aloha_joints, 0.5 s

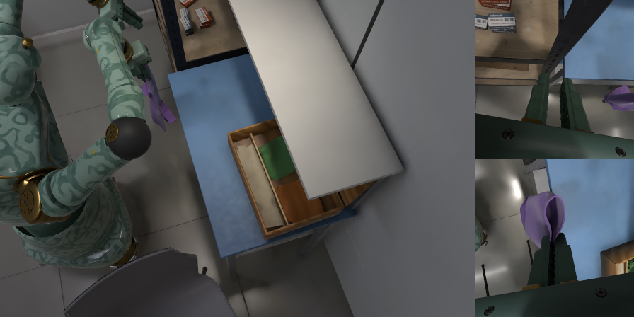R joints 147 11 -96 102 -104 103 -28, 495 9 201, 30 -2 -95, 95 -9 30, 3. L joints 139 62 -92 127 -116 87 24, 546 208 202, 55 -24 -80, -34 -94 5, 14. Torso joints 129. Base. Camera 437 -703 1144, 18 35 -92, 89 -45 0
[2.425, 1.088, -1.609, 2.210, -2.022, 1.520, 0.413, 0.13, 2.569, 0.197, -1.672, 1.783, -1.818, 1.800, -0.493, 0.03, 0.129, 0.000, 0.000, 0.000]

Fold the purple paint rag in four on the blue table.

[2.425, 1.088, -1.609, 2.211, -2.022, 1.519, 0.413, 0.13, 2.524, 0.189, -1.703, 1.827, -1.867, 1.753, -0.427, 0.00, 0.129, 0.000, 0.000, 0.000]
